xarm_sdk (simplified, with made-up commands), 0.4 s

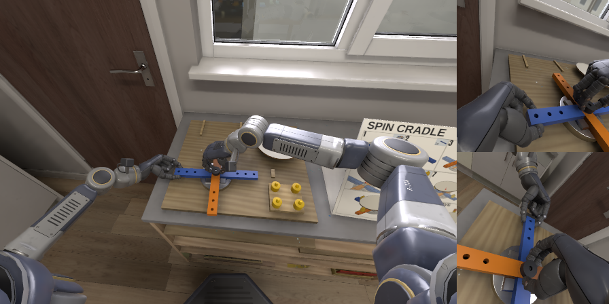R 482 46 69, 0 -1 -100, 34 94 -1, 24, tips 15 27 124, 24 67 125, 6 65 124, -10 41 58, -21 40 52. L 484 187 49, -2 -80 -60, -100 3 0, 13, tips 16 -27 124, 16 -66 125, 6 -45 63, -10 -43 56, -22 -42 51. Base. Head 0 50. Camera 111 1 605, 65 0 -76, 0 -100 0
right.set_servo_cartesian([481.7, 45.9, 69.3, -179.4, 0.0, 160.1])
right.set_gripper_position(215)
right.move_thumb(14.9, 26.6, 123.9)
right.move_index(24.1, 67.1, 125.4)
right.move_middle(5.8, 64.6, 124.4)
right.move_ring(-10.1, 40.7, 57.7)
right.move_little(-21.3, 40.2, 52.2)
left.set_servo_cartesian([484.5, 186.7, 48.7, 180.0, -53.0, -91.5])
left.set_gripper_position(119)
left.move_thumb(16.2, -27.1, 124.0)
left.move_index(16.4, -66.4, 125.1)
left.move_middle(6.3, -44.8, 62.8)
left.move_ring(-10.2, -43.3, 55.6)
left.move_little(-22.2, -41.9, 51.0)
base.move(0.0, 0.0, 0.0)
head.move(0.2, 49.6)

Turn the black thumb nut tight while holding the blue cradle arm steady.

right.set_servo_cartesian([480.9, 46.8, 68.6, -179.7, 0.3, 122.7])
right.set_gripper_position(86)
right.move_thumb(18.3, 36.2, 122.5)
right.move_index(23.0, 62.0, 124.4)
right.move_middle(5.8, 62.0, 123.8)
right.move_ring(-10.0, 41.3, 57.0)
right.move_little(-21.4, 41.3, 51.0)
left.set_servo_cartesian([484.5, 187.0, 48.7, 180.0, -53.0, -91.5])
left.set_gripper_position(0)
left.move_thumb(18.6, -47.2, 117.9)
left.move_index(18.5, -46.9, 119.0)
left.move_middle(6.3, -44.6, 63.0)
left.move_ring(-10.4, -43.5, 55.4)
left.move_little(-21.4, -41.1, 50.8)
